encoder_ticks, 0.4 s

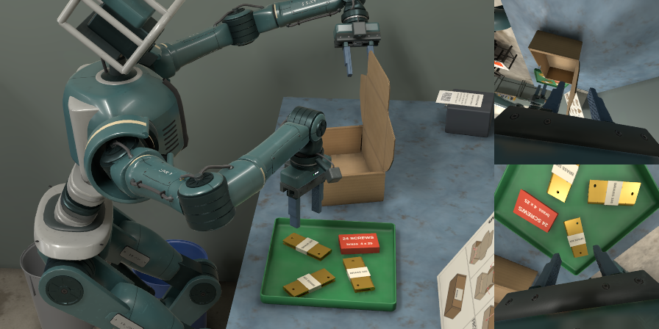R joints 116 61 -105 114 -76 93 -82, 402 -272 88, -1 0 -100, -73 -69 1, 61. L joints 99 31 -79 42 -51 95 -70, 605 187 193, -2 -71 -70, 100 -1 -2, 44. Torso joints 236. Base. Camera 204 -1674 1040, 5 86 -51, 100 -8 -4
3364,2748,857,3344,1189,3107,1111,61,3175,2398,1147,2526,1462,3127,1249,44,236,0,0,2048

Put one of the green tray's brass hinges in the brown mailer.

3363,2749,824,3348,1174,3077,1106,61,3175,2399,1147,2527,1462,3127,1249,44,236,0,0,2048
